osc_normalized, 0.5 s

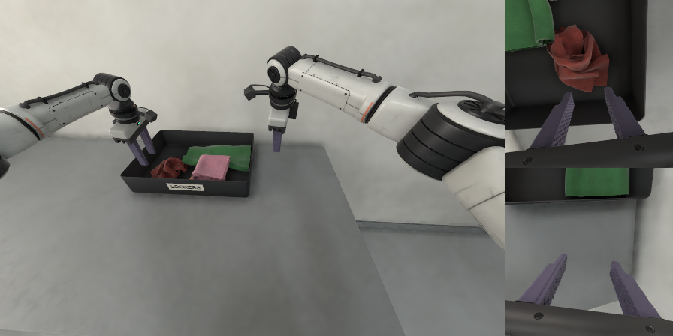R 661 -35 183, 34 -6 -94, 93 -16 34, 70. L 606 451 112, 10 13 -99, -99 -4 -10, 50. Base. Head 6 43. Camera 152 8 514, 73 7 -68, 10 -100 0

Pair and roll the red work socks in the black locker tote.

[0.000, 0.000, 0.000, 0.000, 0.000, 0.000, -0.10, 0.011, 0.025, -0.120, -0.015, 0.013, 0.000, 0.21, 0.000, 0.000, 0.000, 0.000, 0.000]
